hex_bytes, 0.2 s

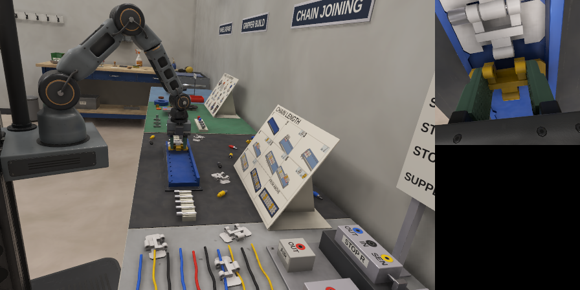R -133 403 1112, 0 100 0, 98 0 19, 42. Base. Camera 456, 3 33 94, 100 -8 0

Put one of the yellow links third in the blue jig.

8208208347FA8047FAA99800800800
